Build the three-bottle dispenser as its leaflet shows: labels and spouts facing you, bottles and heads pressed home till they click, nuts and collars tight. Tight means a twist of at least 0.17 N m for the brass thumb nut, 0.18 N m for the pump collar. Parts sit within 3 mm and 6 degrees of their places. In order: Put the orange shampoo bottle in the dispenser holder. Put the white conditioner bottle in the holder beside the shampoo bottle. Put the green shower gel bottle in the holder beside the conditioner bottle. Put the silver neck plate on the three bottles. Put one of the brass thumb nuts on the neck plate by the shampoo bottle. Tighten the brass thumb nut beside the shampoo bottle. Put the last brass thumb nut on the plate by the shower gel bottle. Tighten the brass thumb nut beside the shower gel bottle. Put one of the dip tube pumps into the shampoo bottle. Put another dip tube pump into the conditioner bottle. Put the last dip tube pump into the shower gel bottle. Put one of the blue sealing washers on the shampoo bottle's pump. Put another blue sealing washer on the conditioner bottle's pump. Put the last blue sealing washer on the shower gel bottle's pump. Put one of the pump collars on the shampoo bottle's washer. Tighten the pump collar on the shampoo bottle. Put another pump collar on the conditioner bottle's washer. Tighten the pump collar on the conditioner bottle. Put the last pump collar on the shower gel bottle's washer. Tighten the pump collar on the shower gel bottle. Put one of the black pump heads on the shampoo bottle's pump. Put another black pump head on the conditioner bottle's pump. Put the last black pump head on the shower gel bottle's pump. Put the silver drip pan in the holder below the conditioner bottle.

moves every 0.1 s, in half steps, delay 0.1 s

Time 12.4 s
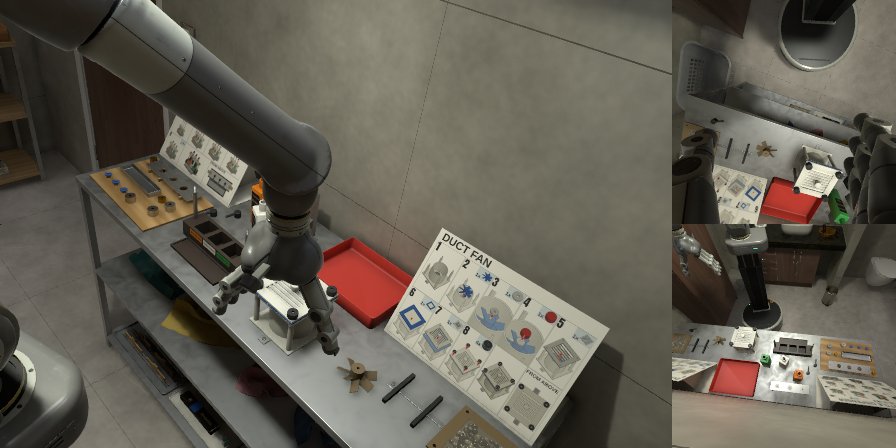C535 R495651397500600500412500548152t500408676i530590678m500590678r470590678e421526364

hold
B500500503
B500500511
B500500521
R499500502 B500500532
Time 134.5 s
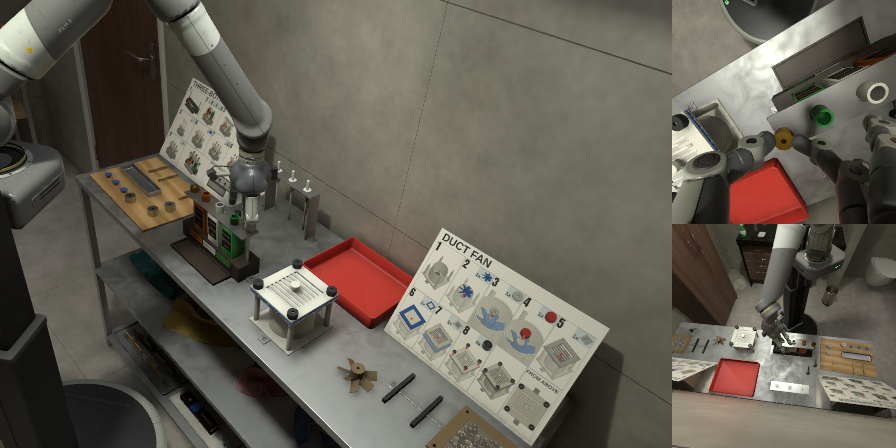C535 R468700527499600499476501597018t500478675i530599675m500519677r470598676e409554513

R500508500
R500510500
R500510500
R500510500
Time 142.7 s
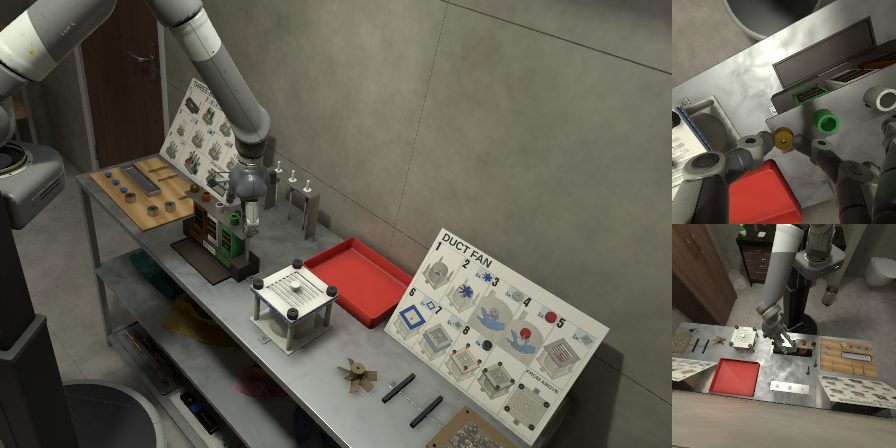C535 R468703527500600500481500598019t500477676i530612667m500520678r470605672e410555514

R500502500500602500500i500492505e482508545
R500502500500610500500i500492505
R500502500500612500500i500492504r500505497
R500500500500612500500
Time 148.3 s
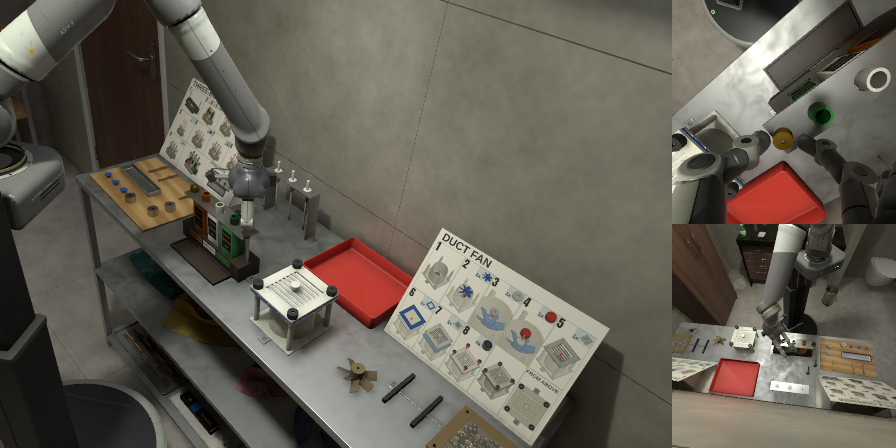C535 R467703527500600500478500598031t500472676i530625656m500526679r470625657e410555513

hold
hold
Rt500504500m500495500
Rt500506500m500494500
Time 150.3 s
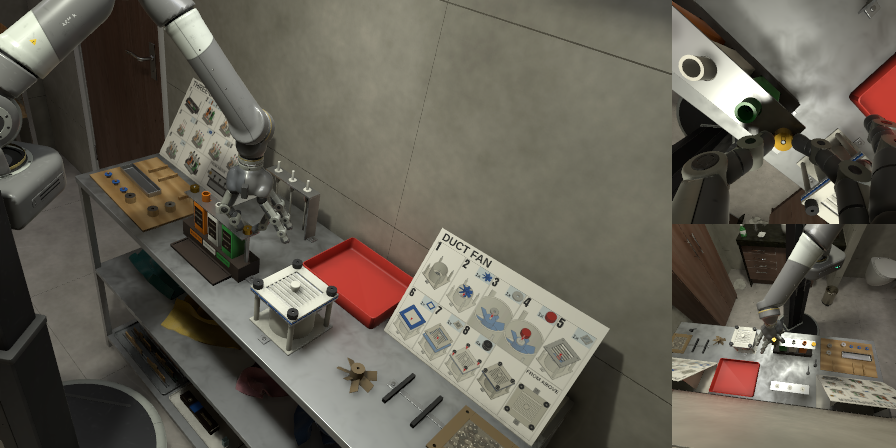C535 R468704527500600500592500460019t500477676i530598675m500519678r470600675e399565539

R498500499500610500500
R498500499500610500500
R498500499498612499500
R498500499498612499500e474546551
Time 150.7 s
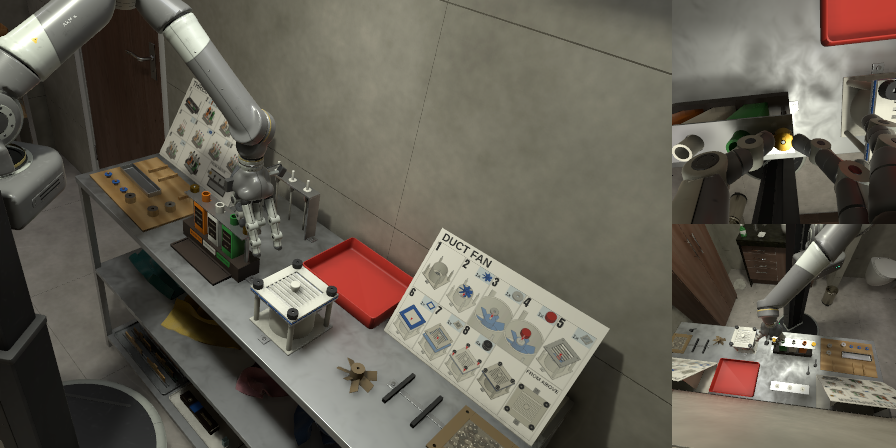C535 R468704527500600500540500408019t500477676i530598675m500519678r470600675e394572549

R498500499500612500500
R498500499500610500500
R497500500500610500500
R497500500500610500500
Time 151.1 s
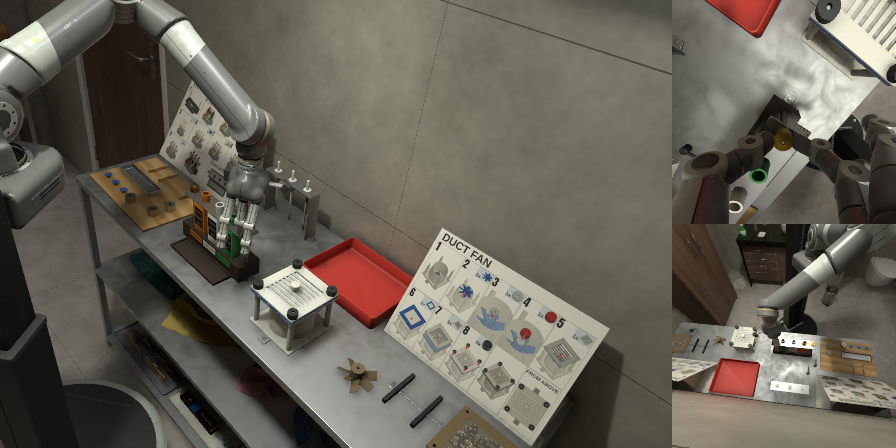C535 R468704527500600500447500415019t500477676i530598675m500519678r470600675e390583559

R498500499500608500500
R498500499500606500500
R497500500499604502500e479556529
R499500502499592502500
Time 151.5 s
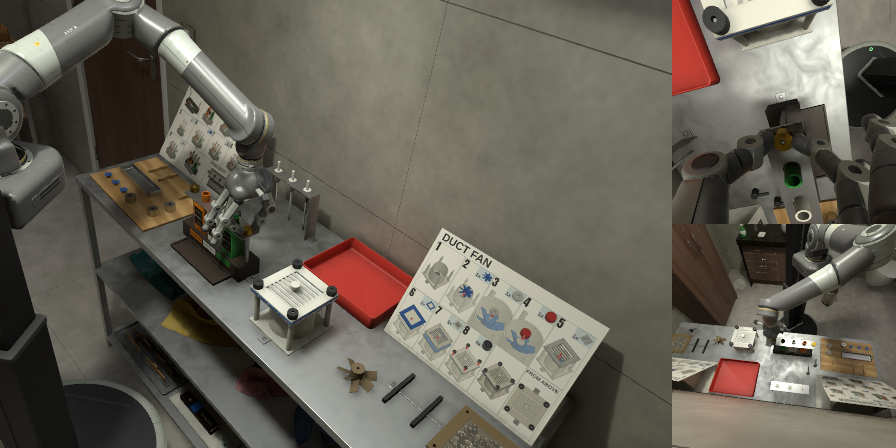C535 R467704527500600500402500482019t500477676i530598675m500519678r470600675e386594565

R499500502500574500500
R498500499500546500500
hold
R500500500500502500500
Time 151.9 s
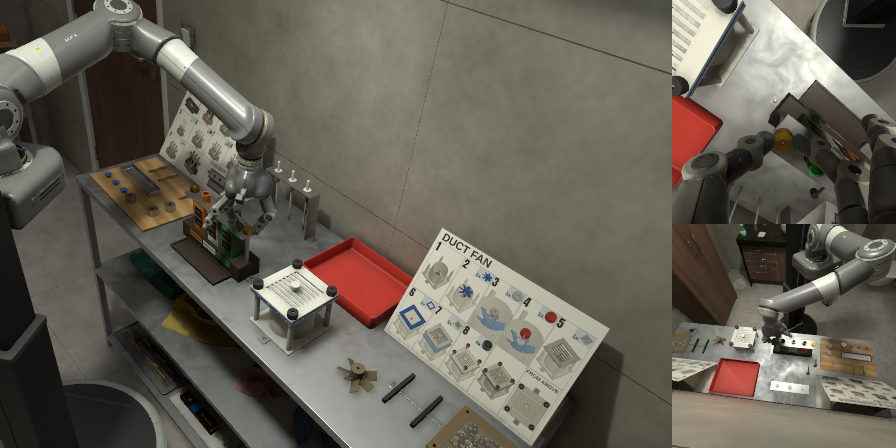C535 R467704527500600500402500519019t500477676i530598676m500519678r470600675e384600567

hold
Rm500488496
R498498499500494500500t500504499m500495498
R498496499500486500500t500499500m500501500
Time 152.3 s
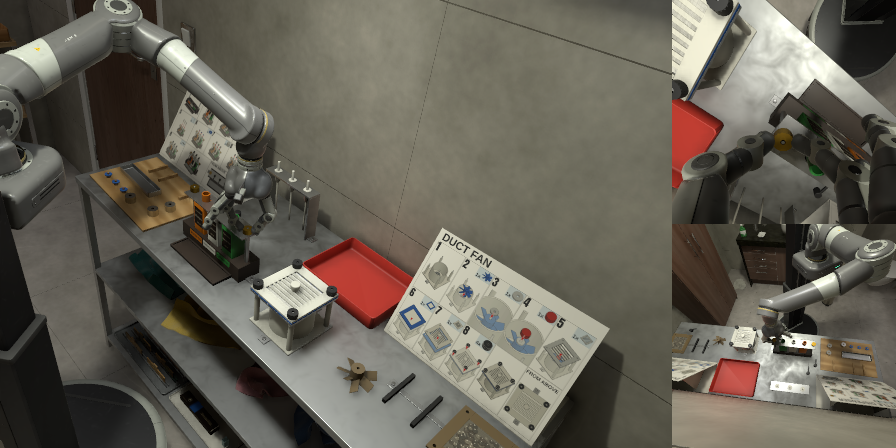C535 R467704527500600500402500518019t500477676i530598676m500519678r470600675e384599567

R498494499500468500500t500498500m500502500
R500494500500448500500t500497500m500503500
R500496500500426500500t500496500m500504500
R500498500500408500500t500497500i500503498m500505500r500503498
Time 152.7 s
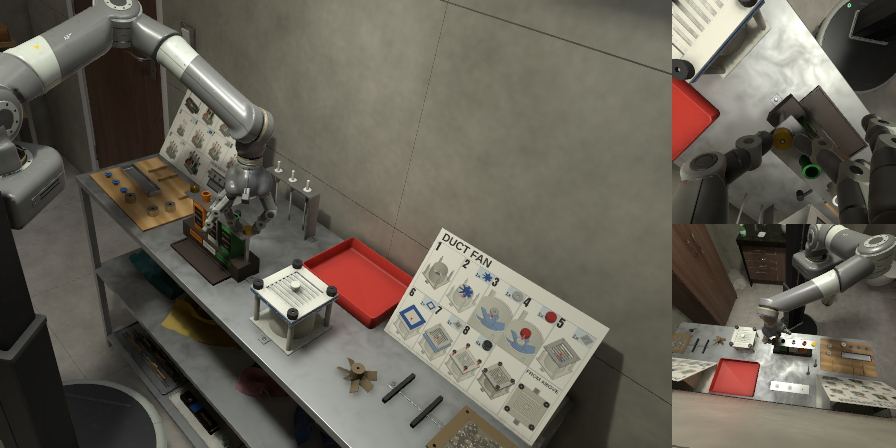C535 R467703527500600500401500487024t500474676i530598676m500521678r470600675e386593565

R501498498500398500500i500515491r500513492
R501500498500392500500i500516490r500515491
R501500498500390500500i500516489r500515490
R500498500500390500500i500513490r500511491
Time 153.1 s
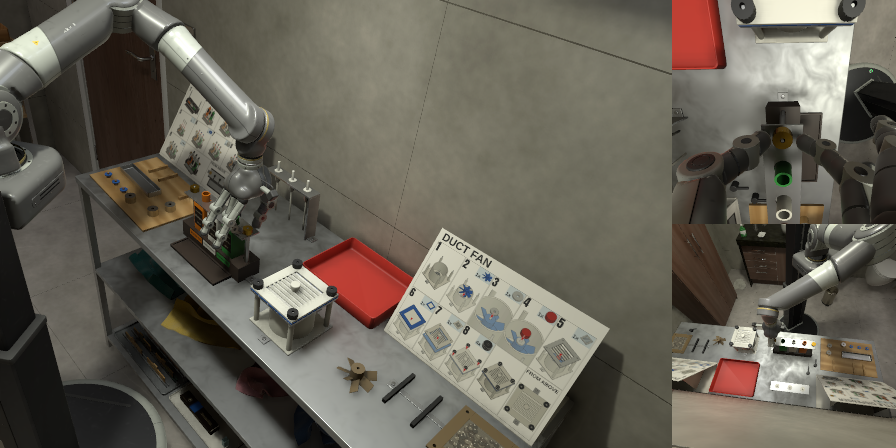C535 R468703527500600500449500414030t500472676i530613666m500525678r470614666e390582558

R500498500500390500500i500511492r500508493
R501500498500390500500r500507494e519460464
R500500500500390500500i500503497
R500498500500392500500i500501499r500503497
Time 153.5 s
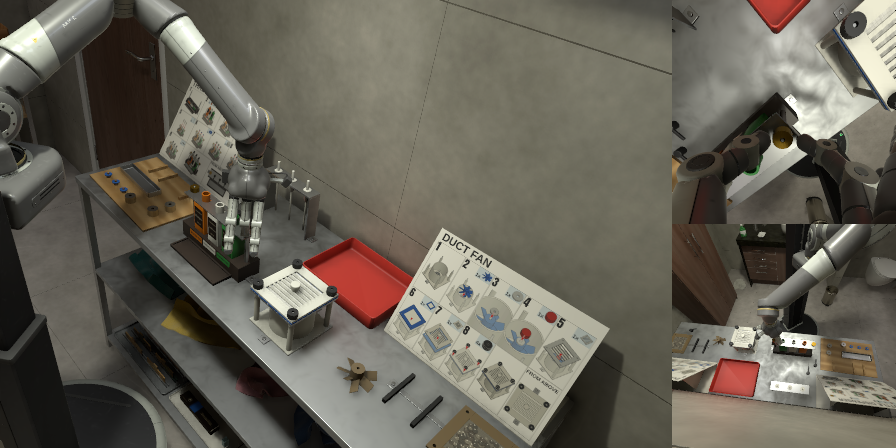C535 R468703527500600500521500402030t500472676i530623659m500526678r470623659e394572550

R500498500500392500500i500503497
R500500500502390501500r500501499
R502500501500390503500
R502498501500392500500i500504496
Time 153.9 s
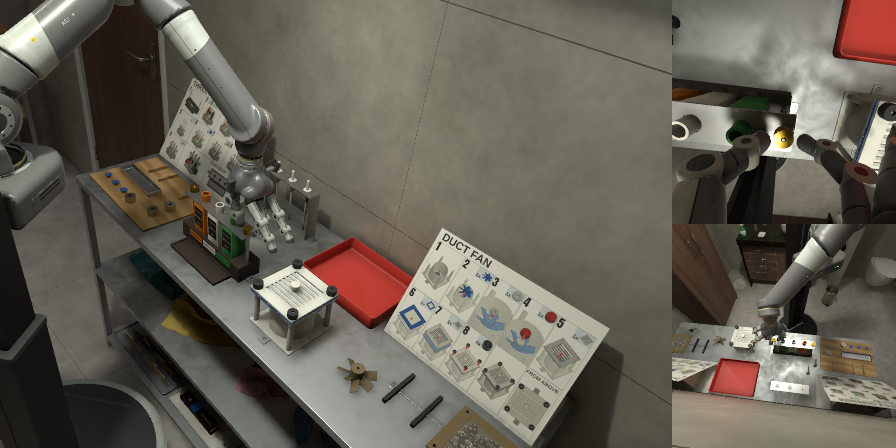C535 R468703527500600500587500451031t500472676i530622660m500526678r470625657e399564539

R500498503500392500500
R499498502500390500500
R500500500500392500500
R500500500500392500500
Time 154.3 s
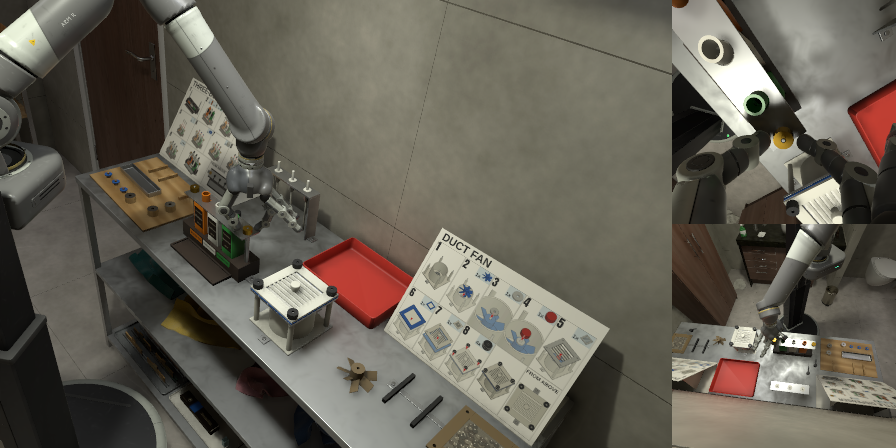C535 R468703527500600500594500534031t500472676i530622659m500526678r470625657e404559528

R497500500500392500500e518486461
R497498500500390500500
R499500502499390502500
R500500500500392500500
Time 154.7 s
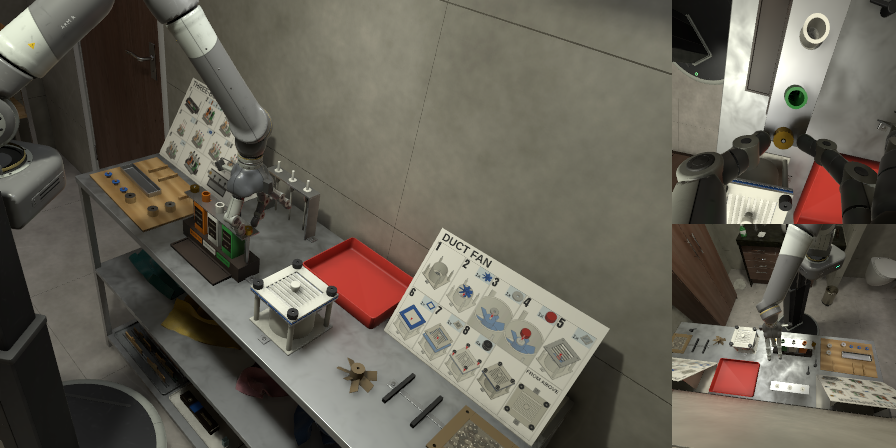C535 R468703527500600500537500593031t500472676i530622659m500526678r470625657e408556519

R500502500502404501500
R498504499502424501500
R500504500500452500500
R500502500500482500500
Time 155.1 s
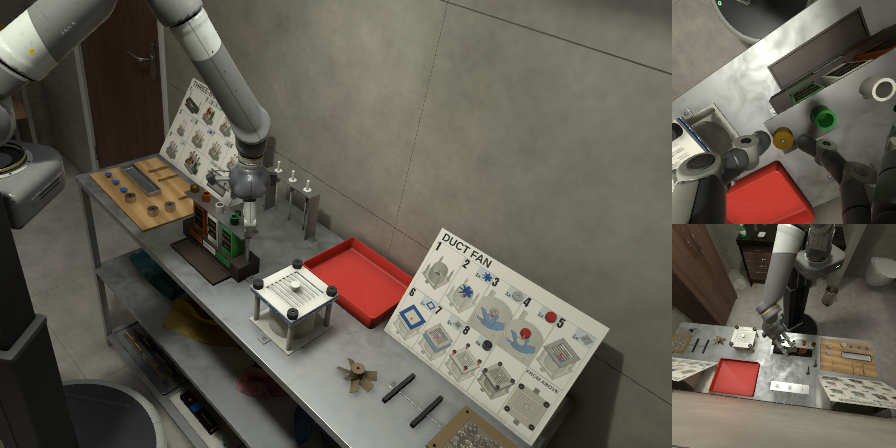C535 R468704527500600500471500596031t500472676i530622659m500526678r470625657e411555512

R500502500500498500500
hold
Rt500501500i500503497
Rt500505500m500495500
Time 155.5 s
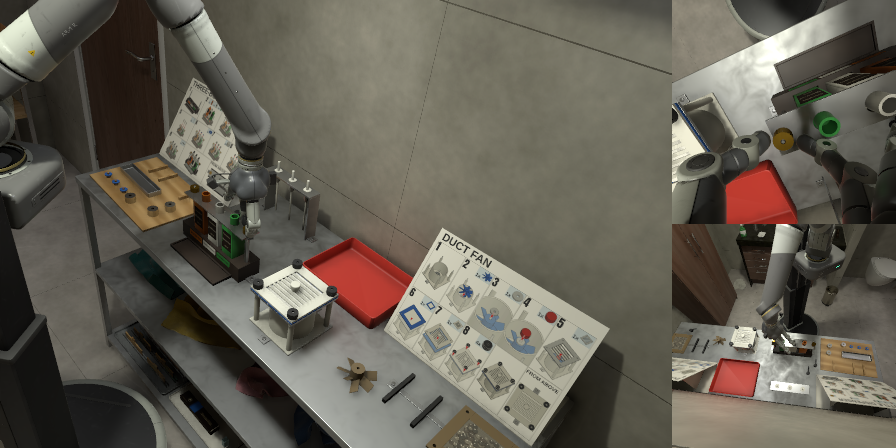C535 R468704527500600500467500595030t500472676i530622660m500526678r470625657e411555512

hold
Rt500505500
Rt500501500m500499500
Rt500503498i500502498m500495498r500497503
Rt500507497i500498502m500489496r500493506
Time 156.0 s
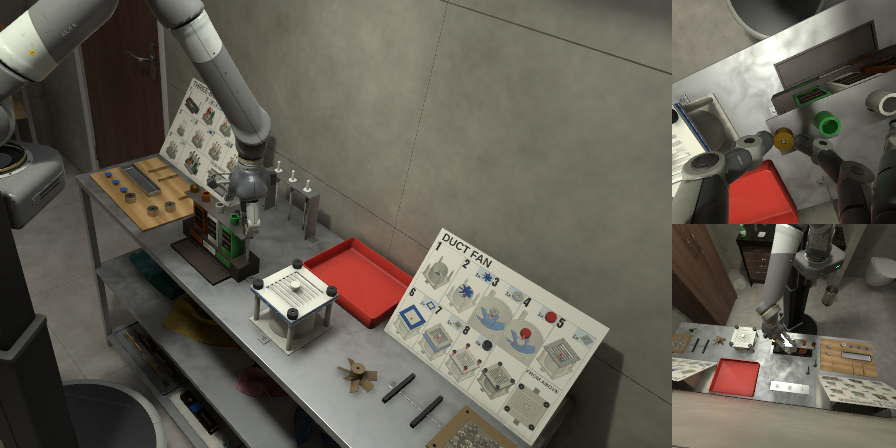C535 R468704527500600500468500595023t500475676i530621660m500521678r470625657e411555512

Rt500509497i500494505m500487495r500493506
Ri500492506r500492506
R497498500500516500500t500509497i500492506m500488496r500492506
R499498502500542500500i500494505r500492506
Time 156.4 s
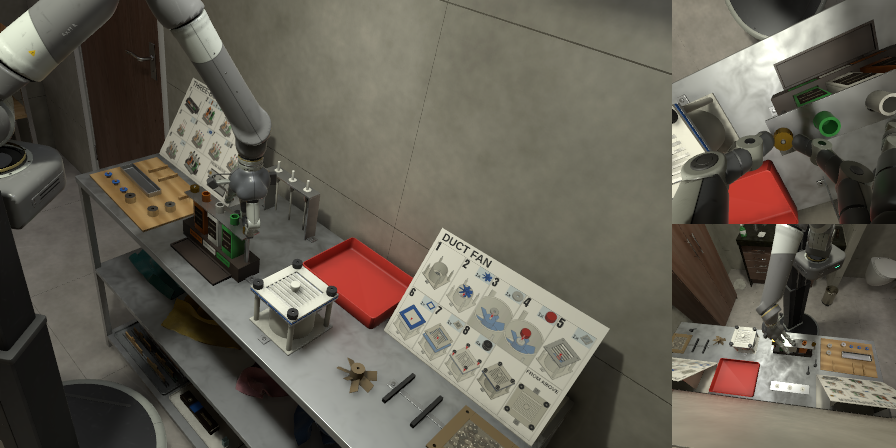C535 R468704527500600500469500595020t500477675i530614666m500520677r470616664e411555512

R500498500500572500500t500509497i500494504r500492505
R500498500500596500500i500496502m500488496r500492505e481508543
R500498500500608500500t500509497i500498501r500492505
R500498500500612500500r500492505
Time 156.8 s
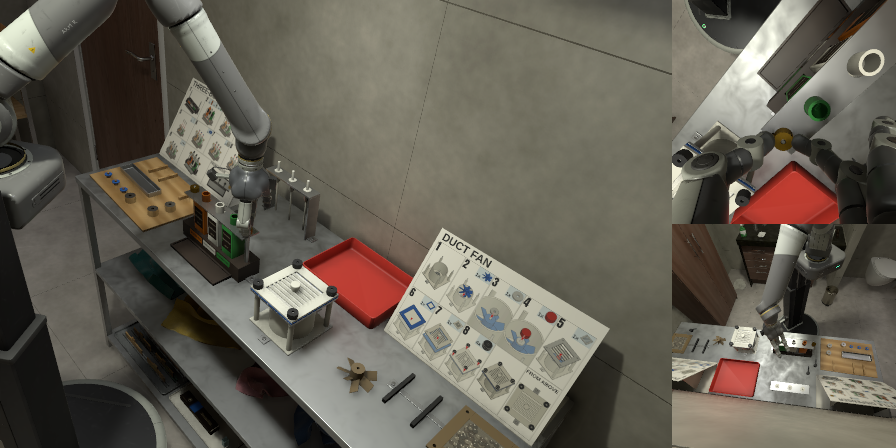C535 R468704527500600500529500596019t500477675i530604673m500519677r470607670e407557521

R500500500500612500500r500492504
R501500498500612500500
R501498498500610500500
R501498498500610500500r500496501
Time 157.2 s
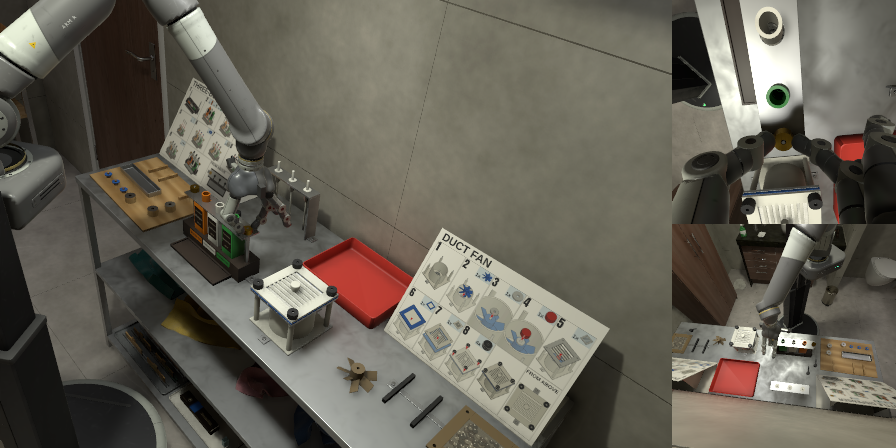C535 R468704527500600500596500530018t500477675i530603673m500519677r470598675e403560530

R500500497498610499500
R498500499498612499500
R498500499500612500500e475534554
R498500499500610500500
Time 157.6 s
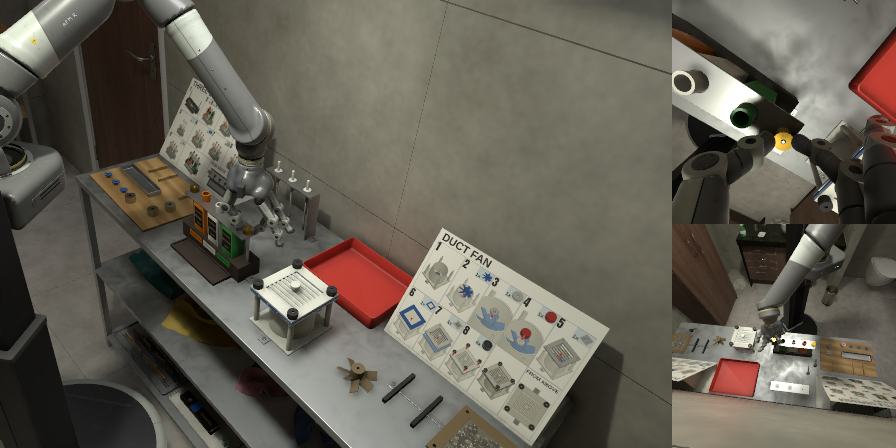C535 R468704527500600500590500456018t500478675i530603673m500519677r470594676e398566542

R498500499500610500500
R498500499500612500500
R498500499500612500500
R498500499498610499500
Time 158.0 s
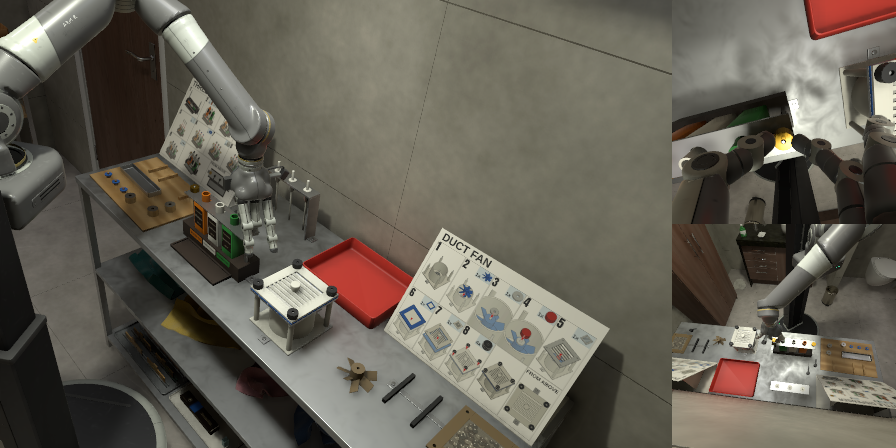C535 R468704527500600500525500403018t500478675i530603673m500519677r470594676e393575552

R498500499498610499500
R498500499500612500500
R498500499500610500500
R498500499500608500500
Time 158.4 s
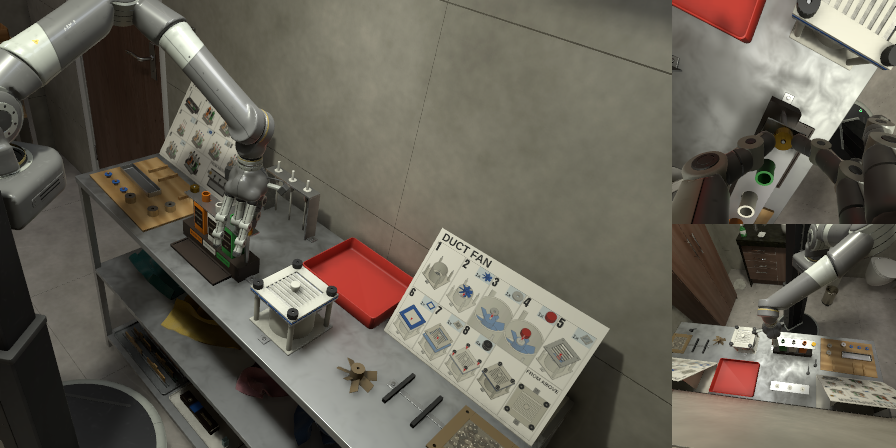C535 R468704527500600500443500418018t500478675i530603673m500519677r470594676e389585560

R497498500500606500500
R497500500500606500500
R498500499500598500500e486552524
R500500500499580502500
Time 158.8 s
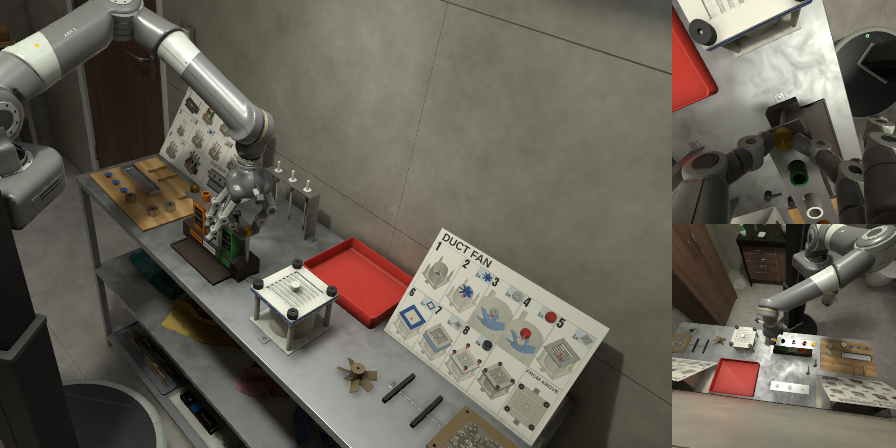C535 R467704527500600500400500494018t500477675i530603673m500519677r470594676e385596566

R500500500499554502500
R498500499500524500500
hold
R498500499500500500500
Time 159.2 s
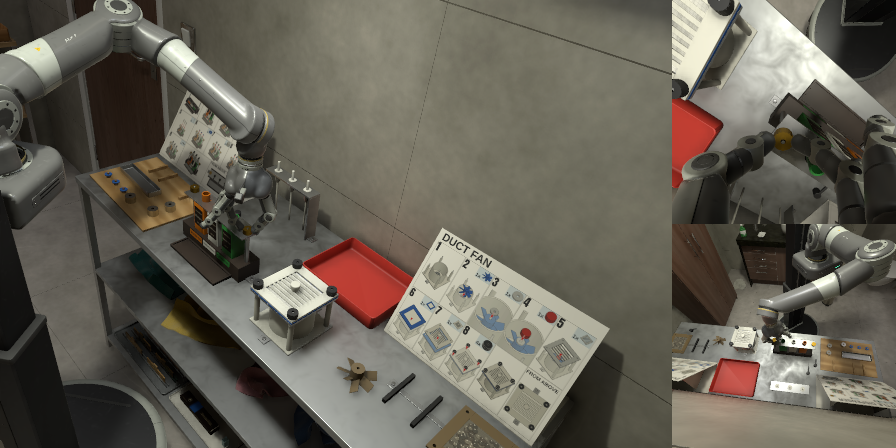C535 R467704527500600500402500519018t500477675i530603673m500519677r470594676e384600567

hold
hold
R498498499500492500500t500505499i500503498m500493498
R498496499500482500500t500501500i500501500m500499500
R498494499500462500500t500499500m500501500
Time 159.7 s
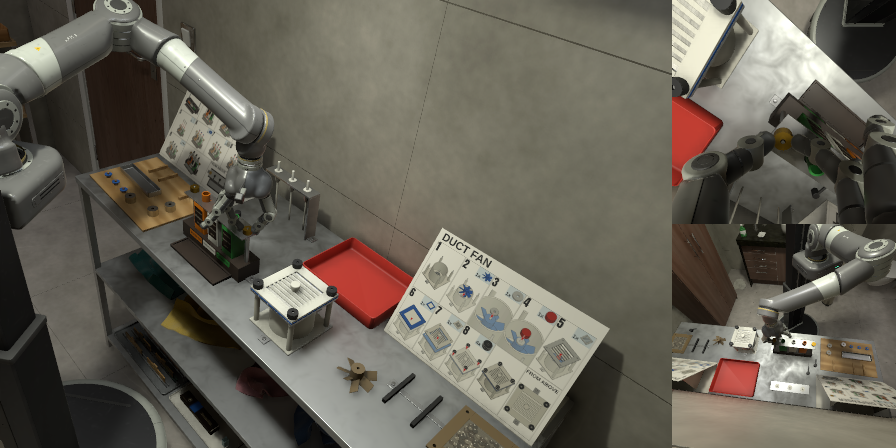C535 R467704527500600500401500513019t500477676i530602674m500519678r470594676e384598567

R498494499500442500500t500498500m500503500
R500496500500420500500t500497499m500504499
R500500500500402500500i500498501m500503500
R501500498500394500500t500497500i500501499m500503500r500504498
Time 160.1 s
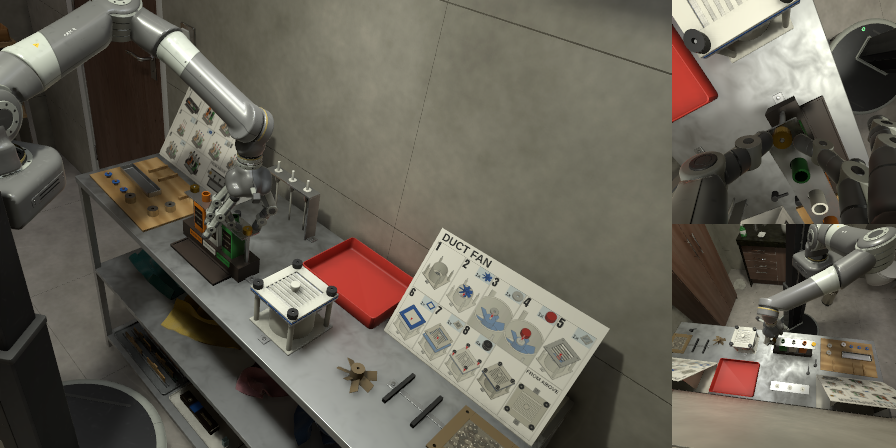C535 R467703527500600500411500455025t500474675i530603673m500522677r470594676e387590563

R501498498500392500500t500499500i500511493m500503500r500516492
R500498500500392500500t500499501i500515490m500503501r500520489
R500498500500390500500i500517488r500516490e518458468
R500500500500390500500i500511491r500515489
